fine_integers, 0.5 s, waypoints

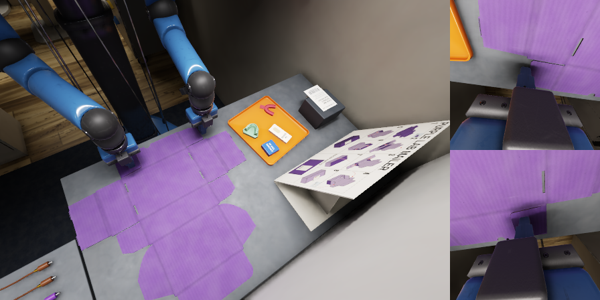R 386 -83 23, 0 0 -100, 1 -100 0, 0. L 384 188 23, 0 0 -100, 1 -100 0, 0. Base. Camera 764 -6 678, -36 30 -88, 52 85 8
38643,-8275,2263,31387,221,-10,0,38447,18778,2335,31388,132,-18,0,0,0,0

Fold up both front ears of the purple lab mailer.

38572,-8210,1967,31407,224,1,0,38453,18052,1607,31413,124,-16,0,0,-4,-3
